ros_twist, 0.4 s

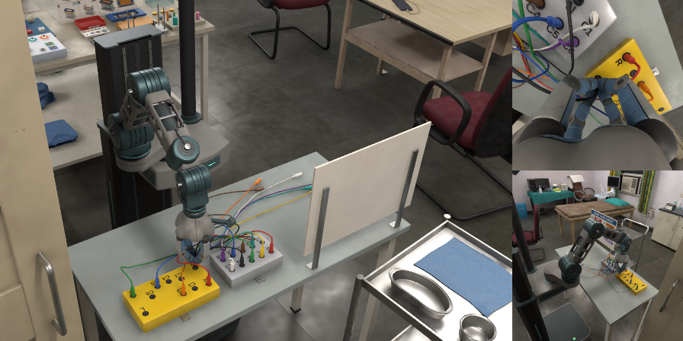R 515 -209 87, 0 0 -100, 0 -100 0, 4, tips 0 -12 159, 11 0 159, 0 11 159, -12 0 158. Base. Camera 1520 -892 1289, -60 53 -60, 63 77 5

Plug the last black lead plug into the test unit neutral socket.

twist: {linear: {x: 0.000, y: 0.000, z: -0.021}, angular: {x: 0.00, y: 0.00, z: 0.00}}
gripper: {position: 0.000}
thumb: {thumb_x: 0.000, thumb_y: 0.018, thumb_z: -0.007}
index: {index_x: -0.025, index_y: 0.000, index_z: -0.012}
middle: {middle_x: 0.000, middle_y: -0.022, middle_z: -0.012}
ring: {ring_x: 0.021, ring_y: 0.000, ring_z: -0.014}
cmd_vel: {linear: {x: 0.000, y: 0.000}, angular: {z: 0.000}}
